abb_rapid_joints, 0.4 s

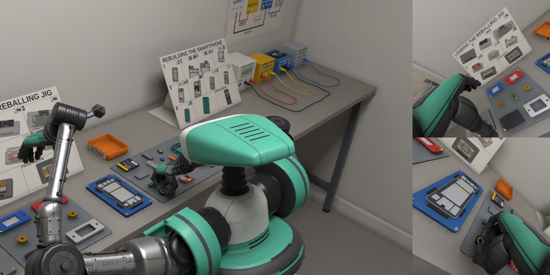R joints 105 59 -90 141 54 -85 83, 437 -118 8, 0 1 -100, 100 1 0, 5, tips 18 31 107, 18 60 108, 6 43 70, -10 40 62, -21 39 56. L joints 144 74 -83 112 94 -98 38, 457 301 281, 0 0 -100, -100 0 0, 96, tips 15 12 123, 21 -106 124, 4 -106 125, -13 -107 122, -28 -104 102. Torso joints 148. Base. Camera -490 939 1055, 51 -70 -50, -75 -65 12
T_ROB_R: MoveAbsJ [104.7,59.0,-89.5,141.1,53.6,-85.0,83.4], vmax, fine, tool0;
T_ROB_R: g_MoveTo 5.3;
T_ROB_R: Set_thumb [17.9,31.4,106.8];
T_ROB_R: Set_index [18.3,60.0,108.3];
T_ROB_R: Set_middle [6.3,43.5,70.3];
T_ROB_R: Set_ring [-10.0,40.2,62.5];
T_ROB_R: Set_little [-20.9,39.4,56.4];
T_ROB_L: MoveAbsJ [144.0,74.0,-83.2,111.8,94.0,-98.2,38.2], vmax, fine, tool0;
T_ROB_L: g_MoveTo 96.0;
T_ROB_L: Set_thumb [15.1,12.0,123.1];
T_ROB_L: Set_index [21.1,-105.7,124.2];
T_ROB_L: Set_middle [4.0,-106.2,125.3];
T_ROB_L: Set_ring [-12.5,-106.9,121.5];
T_ROB_L: Set_little [-28.1,-104.4,102.2];
Set_torso [148.4];
Set_base [0.0,0.0,0.0];

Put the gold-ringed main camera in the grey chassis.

T_ROB_R: MoveAbsJ [107.4,55.6,-85.0,136.9,60.5,-86.9,81.1], vmax, fine, tool0;
T_ROB_R: g_MoveTo 0.0;
T_ROB_R: Set_thumb [18.3,34.6,105.2];
T_ROB_R: Set_index [19.1,55.8,106.6];
T_ROB_R: Set_middle [6.3,43.5,66.1];
T_ROB_R: Set_ring [-10.0,40.2,58.5];
T_ROB_R: Set_little [-21.0,39.8,53.5];
T_ROB_L: MoveAbsJ [144.0,73.9,-83.2,111.7,94.0,-98.2,38.1], vmax, fine, tool0;
Set_base [0.1,0.0,0.0];
